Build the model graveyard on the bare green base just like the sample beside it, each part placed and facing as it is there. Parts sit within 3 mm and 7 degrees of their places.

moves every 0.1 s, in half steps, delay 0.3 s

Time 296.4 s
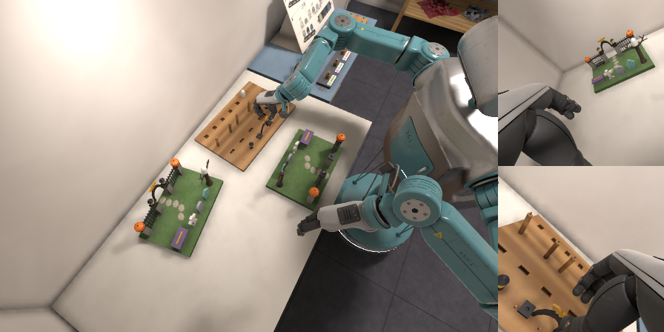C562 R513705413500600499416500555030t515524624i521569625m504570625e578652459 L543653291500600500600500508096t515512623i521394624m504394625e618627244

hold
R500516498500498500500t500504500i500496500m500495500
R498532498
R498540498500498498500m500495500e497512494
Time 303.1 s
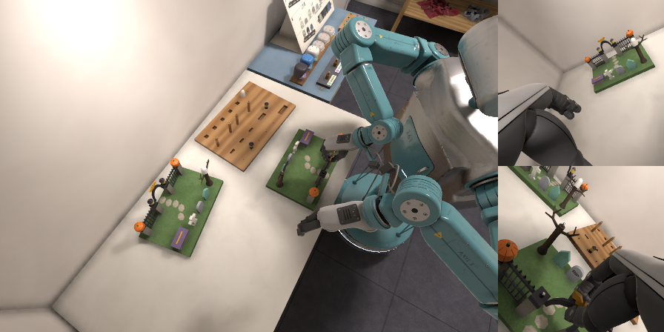C562 R567697360503600500407503536002t516535625i520554625m504551626e574627419 L543654291500600500600500508096t515512623i521394624m504394625e618627244

R500492500t500497500i500503500m500503500
R500480500t500492500i500509500m500512500
R498464500t500488500i500514500m500515500
R490450503500496502500t500484500i500517500m500516500e514466514
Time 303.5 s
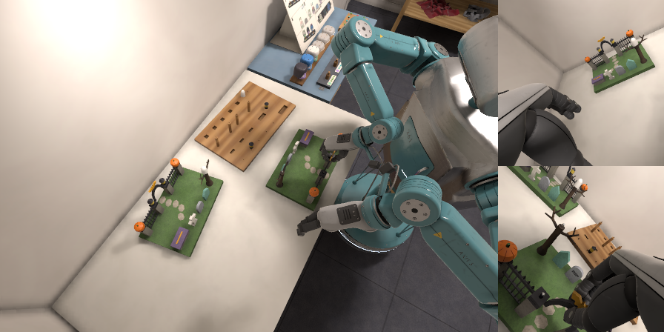C562 R567696360503600500407503536007t515533625i520557625m504554625e574626419 L543654291500600500600500508096t515512623i521394624m504394625e618627244

R479448509500494502500t500490500m500513500e513468525
R452460522500490500500
R428478535500486500500
R410494543500482500500i501501500
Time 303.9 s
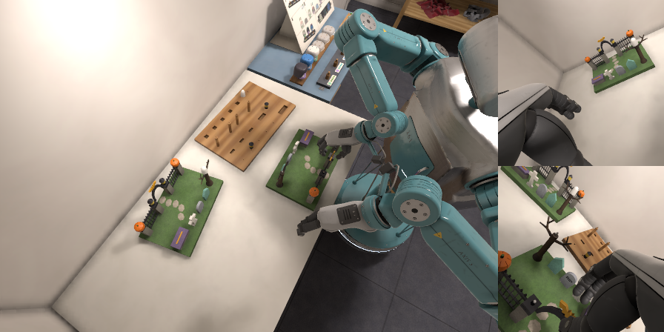C562 R565687361502600500406502534040t515518625i521574625m504572625e577621422 L544653291500600500600500508096t515512623i521394624m504394625e618627244

R405500546500480500500
R405506546500480502500
R405510546500480502500e503522556
R405514546500478502500e503520546
